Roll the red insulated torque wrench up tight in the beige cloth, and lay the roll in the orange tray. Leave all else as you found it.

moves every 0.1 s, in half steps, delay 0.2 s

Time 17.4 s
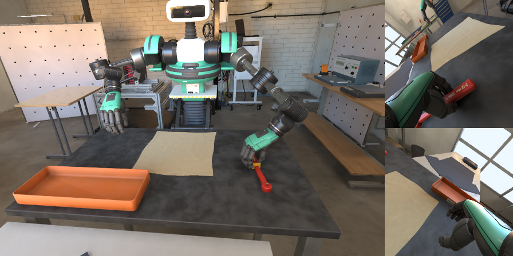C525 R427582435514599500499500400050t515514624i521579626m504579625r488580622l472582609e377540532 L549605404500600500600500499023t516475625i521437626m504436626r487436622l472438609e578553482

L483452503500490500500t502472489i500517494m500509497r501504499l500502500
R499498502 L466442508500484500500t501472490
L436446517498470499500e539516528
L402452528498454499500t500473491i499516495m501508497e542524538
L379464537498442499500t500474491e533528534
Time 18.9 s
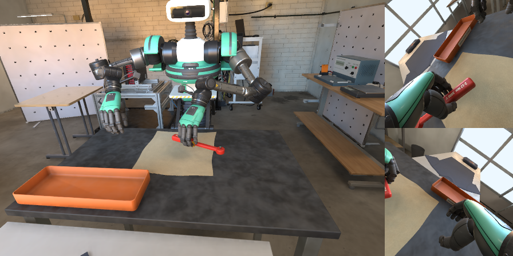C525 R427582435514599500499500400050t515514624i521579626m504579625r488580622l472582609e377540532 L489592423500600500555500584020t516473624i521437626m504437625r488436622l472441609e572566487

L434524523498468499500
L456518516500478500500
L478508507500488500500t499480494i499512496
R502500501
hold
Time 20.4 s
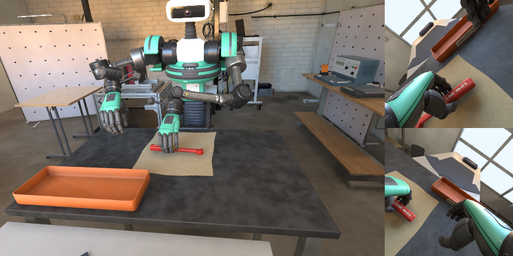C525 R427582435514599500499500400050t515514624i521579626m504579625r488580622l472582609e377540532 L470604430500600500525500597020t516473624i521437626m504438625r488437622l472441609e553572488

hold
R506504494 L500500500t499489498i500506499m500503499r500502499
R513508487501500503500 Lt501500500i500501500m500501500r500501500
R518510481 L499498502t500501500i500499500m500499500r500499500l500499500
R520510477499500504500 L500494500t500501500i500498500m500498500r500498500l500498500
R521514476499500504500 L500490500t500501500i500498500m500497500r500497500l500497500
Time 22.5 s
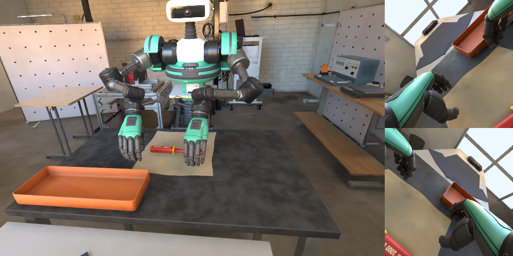C525 R447599410502600501498501400050t515514624i521579626m504579625r488580622l472582609e399549506 L496598401500600500529500596050t515486624i521421626m504420625r488420622l473418609e564563483

R512520486 L510520492
L504508498
L500500500500502500500
hold
R502498501
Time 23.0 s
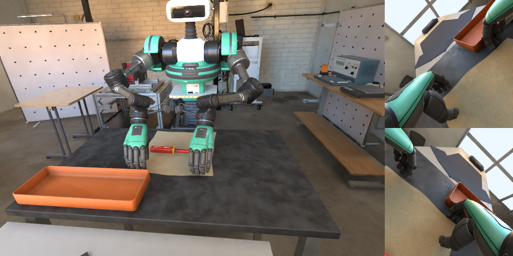C525 R451604406500600501498501400050t515514624i521579626m504579625r488580622l472582609e406551502 L499603398500600500529500596050t515486624i521421626m504420625r488420622l473418609e564564483

hold
hold
L499498502
R500498500
L499498502
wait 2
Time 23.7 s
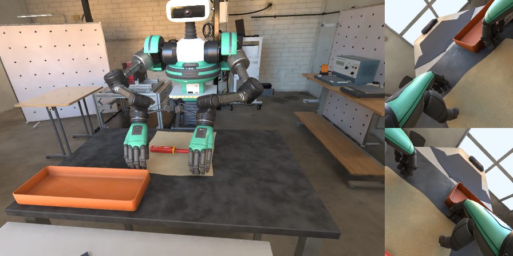C525 R451604406500600501498501400050t515514624i521579626m504579625r488580622l472582609e406551502 L499603398500600500530500595050t515486624i521421626m504420625r488420622l473418609e564564483

L501500503
R501504503 L501504506
R501508503 L502508508
R499510502 L502510508
R500508500 L501508506
R500508500 L501508503
R500510500 L500508500
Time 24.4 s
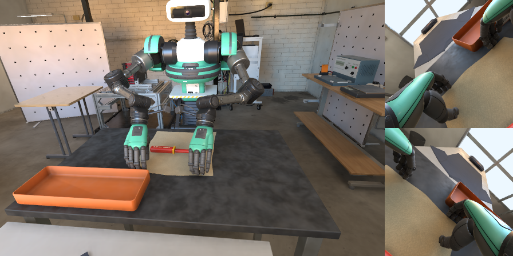C525 R451605407500600501498501400050t515514624i521579626m504579625r488580622l472582609e406551502 L499605399500600500530500595050t515486624i521421626m504420625r488420622l473418609e565565484

R500510500 L500508500
R500508500 L502510501
R500510500
L502510501i500499500
R500510500 L500512500
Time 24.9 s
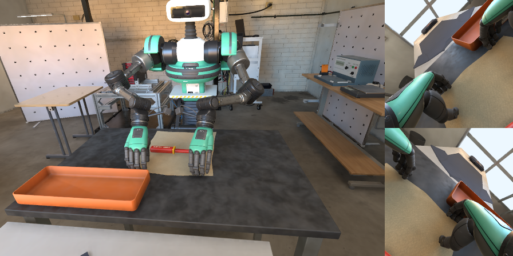C525 R451607407500600500498500400050t515514624i521579626m504579625r488580622l472582609e406552503 L499606400500600499530501595049t515486624i521421626m504421625r488420622l473418609e565565485

Rt500501500
Rm500501501
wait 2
R499510502t500505500i500495500m500495501r500495500l500494500 L502512501t500495500i500505500m500505500r500505500l500506500
R499510504m500495500 L502512504503500499500
R501512506t500505500i500494500m500495500r500495500l500494500 L501512506t500495500r500505500l500506500
R501512506t500505500i500494500m500495500r500495500l500495500 L502512508t500496500i500505500m500504500r500505500l500506500
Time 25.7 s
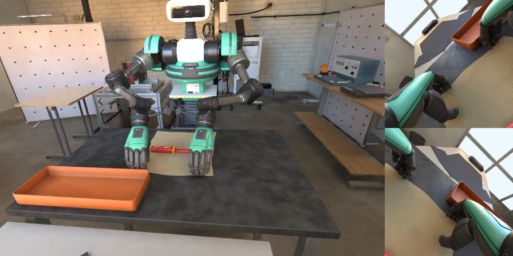C525 R451607407500600500498500400049t515514624i521578626m504578625r488579622l472580609e407552503 L499606400499600499530501595048t515485624i521422625m504422625r488421622l473419609e565566485

R501510506i500494500m500495500r500495500l500494500 Lt500496500i500505500m500504500r500506500l500506500
R501510506t501505500i500494500m500495500r500495500l500495500 L501512506t500496500i500505500m500504500r500506500l500505500
R501512506t501505500i500493500m500495500r500495500l500495500 L501512506t500496500i500505500m500504500r500506500l500505500
R500512507t501505500i500493499m500496500r500495500l500495500 L500512507501500498500t501496500i500505500m500504500r500506500l500505500
R500512507t501506500i500492499m500495500r500495500l500495500 L500512507t501496500i500505500m500504500r500506500l500505500
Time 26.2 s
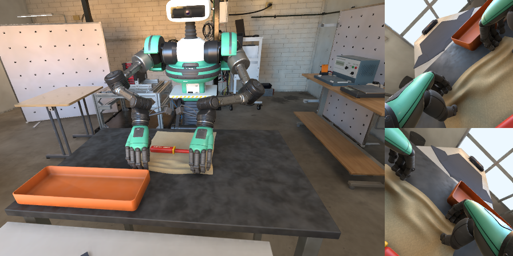C525 R452607408500600500498500400036t514520625i521571626m504570625r488571622l472570609e406552503 L499606401499600499530501595036t514480624i521428625m504429625r488430622l472430609e566566485

R500512507t501506500i500493499m500495500r500495500l500495500 L501512506t501496500i500505500m500504500r500506500l500505500
R501510506t501505500i500495500m500496500r500495500l500495500 L501512506t501496500i500505500m500504500r500506500l500505500
R501510506t502505500i500496500m500496500r500495500l500495500 L501512506t501496500i500505500m500504500r500506500l500505500
R499512504t502505500i500496500m500496500r500495500l501495500 L501514506t501496500i500505500m500504500r500506500l500505500
R499512504t502505500i500495500m500496500r500494500l501495500 L501512506t501495500i500505500m500504500r500506500l500505500
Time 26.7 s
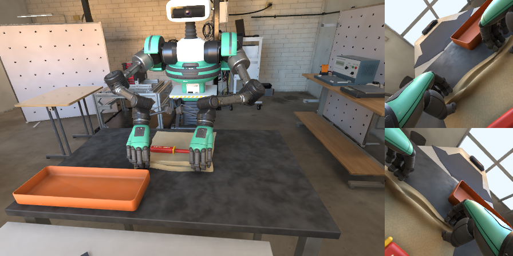C525 R452607409500600500498500400020t513527624i521561625m504562625r488563622l472563609e405553504 L499606402500600498530502595024t514474624i521435625m504435625r488440622l472438609e567567486

R501510506t502506500i500495500m500496500r500494500l500495500 L501512506t501495500i500505500m500504500r500506500l500505500
Rt502506500i500495500m500496500r500494500l500495500 L501512506t501495500i500505500m500504500r500506499l500505500
R502512504t502506500i500494500m500495500r500494500l500495500 L501514506t501495500i500505500m500504500r500506499l500505500
R501512506t502506500i500494500r500494500l500495500 L501512506t501495500i500505500m500504500l501505500
R501512506t502507499i500493498m500495500r500495500l500496500 L501512506t501495500i500505500m500504500
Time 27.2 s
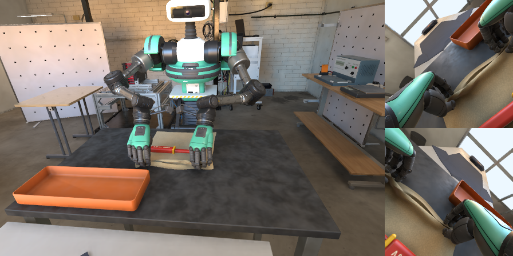C525 R452607411500600500498500400007t513533625i521554626m504555625r488553622l472554609e404553504 L499606404500600499530501595010t514468624i521443625m504442625r487450622l472446609e568567486

R501512506500500500500t502507500m500495500 L501512506t501495500i500505500m500505500
Rt502502500m500495500 Lt501494500i500505499m500505500l500501500
R501512503t503508498m500498499 Lt502494500i500505499m500505500
Rt504520493i498489496m501495497 Lm500505500
Rt505530487i498484493m501492496 L500514500t502491497i499506498m500502499
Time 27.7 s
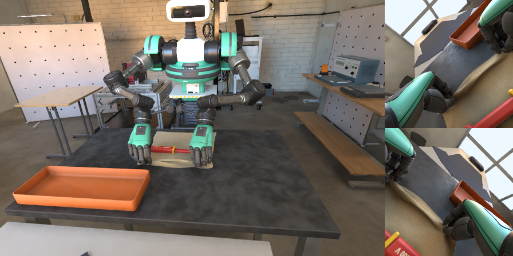C525 R453607412500600500498500400000t513537625i521550625m504550626r488547622l472549609e404553505 L499606405500600499530501595000t514463625i521449626m504448626r487453621l473451609e569568487

Rt505532485i498482492m501492496 Lt503479492i499512495m501506497
Lt505469486i498518492m501508495
Lt505467484i497518491m501509495
Li497518492
hold
Lt505468485
hold
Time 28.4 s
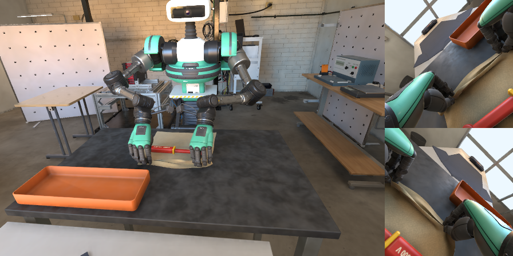C525 R453607412500600500498500400000t513539624i521549625m505550625r488547622l472549609e404553505 L499606405500600499530501595000t514461625i522450625m505449625r487453621l472451609e568568487

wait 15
R501498503 L502500501
R501486506 L502488504503498499500
R500474507 L501474506
R500470507 L500468507502500501500
R500478507 L501478506
hold
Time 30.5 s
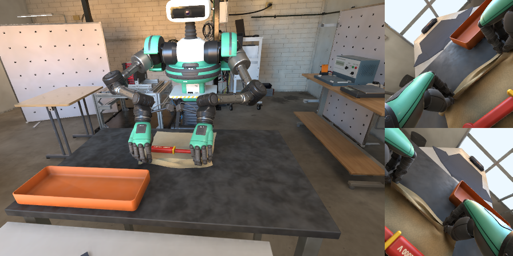C525 R453606412500600500498500400000t513540624i521549625m505550626r488547622l472549609e403552505 L500605406500600500529500596000t513461625i521450625m505449625r487453621l472451609e569567487

L502500501
hold
hold
L500500500
hold
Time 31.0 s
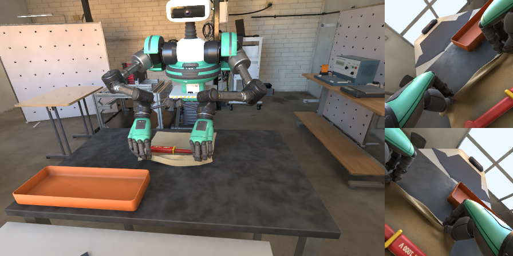C525 R453602413500600500498500400000t513540624i521549625m505550626r488547622l472549609e402552505 L500601407500600501530500596000t513461625i521450625m505449625r487453621l472451609e570567486

hold
hold
R503486517 L502488516
R505472535 L504476534
R507464551 L507468551
R510468560 L507470558
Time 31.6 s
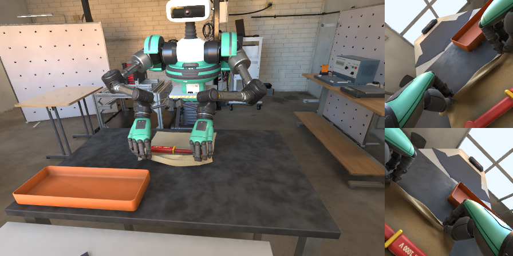C525 R453602414500600500498500400000t513540624i521549625m505550626r488547622l472549609e401552506 L500600407500600501530500596000t513461625i521450625m505449625r487453621l472451609e570567487

R509480569e469492525 L511480563500498500500
R510494572499500502500e468496529 L511492565499498502500
R510514572493500500500e469506535 L509508562493500503500
R510530564488500499500 L508522556489500502500
R507534548488500499500 L507528543489500502500
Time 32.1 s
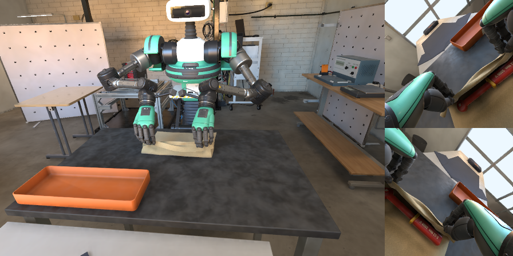C525 R456595429500600499498499400000t513540624i521549625m505550626r488547622l472549609e394550512 L502595422499600500529501596000t513461625i521450625m505449625r487453621l473451609e578568491

R504528529493500500500 L504522529492500502500
R501516513 L503514514
hold
hold
R500500500
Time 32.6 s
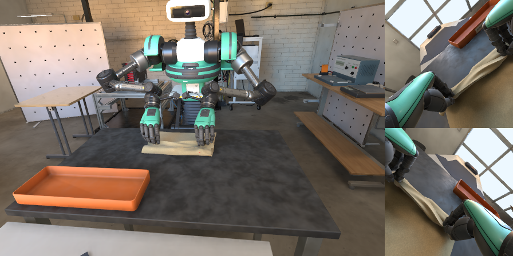C525 R458602439500600492498492400000t513540624i521548625m505550625r488547622l472549609e389553519 L503600431498600492529508595000t513461625i521451625m505449625r488453621l473451609e585572499

hold
R501500503t505525488i498487494m500495496r500503500l499503501 Lt505473488i498514494m500506497r500497501l499498501
R501498506503500499500t503505497i500506501m499509500r499514502l497513502 L499498504503502499500t503493496i500495501m499492500r499489502l497488502
R502498508507500500500t502483500i499523501m499522501r498530502l499525501 L500494507506502499500t501516500i500477501m499476502r498473501l498476501
R502494508507500500500t501473501i499526501m499525501r500527499l501525499 L501492510508500498500t501526501i500474501m499473501r499472500l500475500
R502492511506500502500t501473501i499523499m500517499 L502490511506500499500t500527501i499479499m500481499r501480499
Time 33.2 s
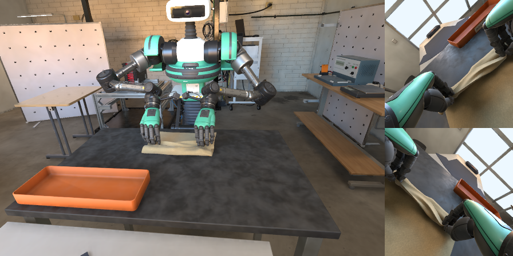C525 R458602440500600493498493400000t514542623i523552626m504555625r487556623l470557611e389553519 L503600432498600493530507595000t514459623i522447626m504445625r487446623l470443611e585572499

R501486513t500486500m500510499r501507498l502509499 L501486513t500514499i499488498r502491499l502491499
R503480517t500496500l501505499 L502478516t500504499i499495499l502494499e508490496
R504474519501500498500 L502472518
R504478534 L505476532
R505488554 L509490554503500499500
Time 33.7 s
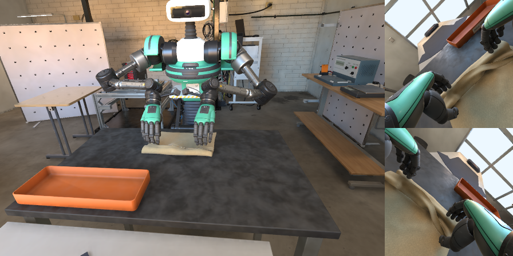C525 R458599443499600497498497400050t515514624i521579625m504579625r487580622l472581609e389552519 L504596435499600496530504595050t515486624i521421625m504421625r488420622l472419610e586571498

R506502577503500499500 L514502579
R509508595504500501500e477496530 L519508597
R507512594504500501500 L517514596
R506518577 L513520578503500499500
R504530551504500501500 L509530552
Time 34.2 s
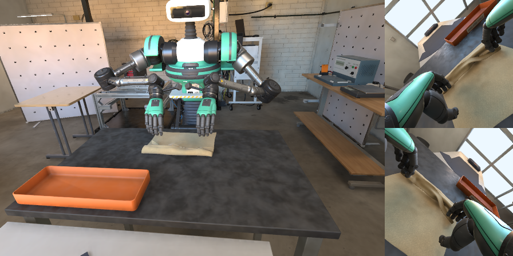C525 R460597458500600498498498400050t515514624i521579625m504579625r487580622l472582609e385552524 L507595450499600497530503595050t515486624i521420626m504421625r488420622l473418610e592571503

R503540531 L507540533
R502536518 L504536519
R501518510 L501518510
hold
R500500500
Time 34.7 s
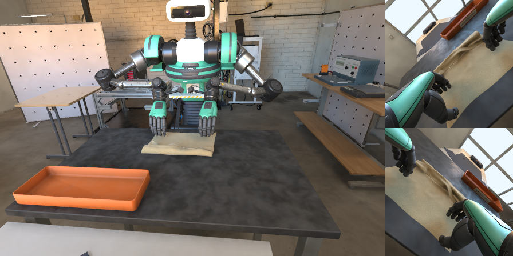C525 R461605471500600500498500400050t515514624i521579625m504579625r487580622l472582609e383554529 L509603463499600498530502595050t515486624i521420626m504421625r488420622l473418610e598572511

hold
hold
hold
L501500498
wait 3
R498500499 L500502500
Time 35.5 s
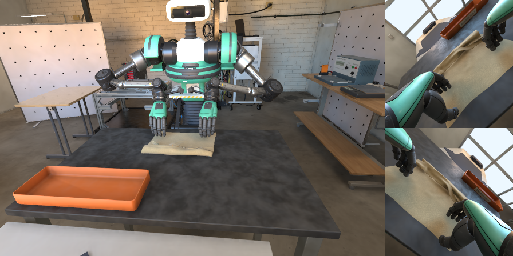C525 R461605471500600500498500400050t515514624i521579625m504579625r487580622l472582609e383554529 L509603463499600498530502595050t515486624i521420626m504421625r488420622l473418610e598572511

R499504494 L501506498
R498508492 L499508497
R500510493 L499508497
R501508496 L499508497
R501508498 L501510498
R500508500 L500510500
